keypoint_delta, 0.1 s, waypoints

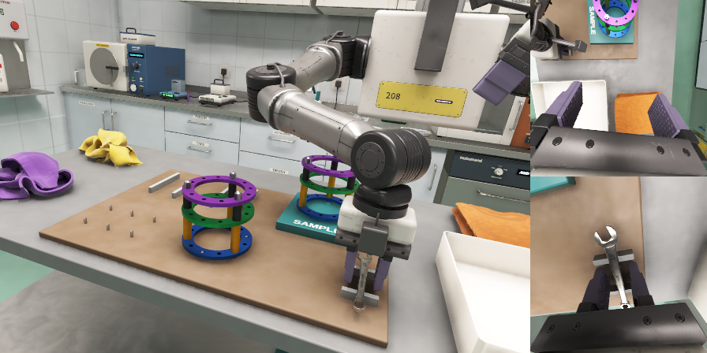R 167 280 402, 0 100 0, 94 0 -35, 30. L 353 22 532, -39 89 22, 51 1 86, 94. Camera 317, 3 34 94, 100 -8 0

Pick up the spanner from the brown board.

R501500499525499492469500512 L500500500
